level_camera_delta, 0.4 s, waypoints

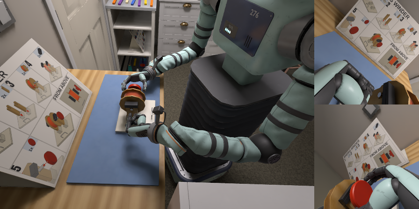R -71 452 479, 0 -1 -100, -100 0 0, 61, tips 13 2 104, 20 76 105, 6 76 105. L -71 455 350, -33 20 92, 80 -45 39, 0, tips 18 -37 68, 14 -40 105, 5 -37 62. Base. Camera 548, 3 75 66, 100 -4 0

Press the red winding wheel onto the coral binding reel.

R500496524500500500506t500497500i500503500m500503500 L506486487t501500500i500500500m500500500 B500500500
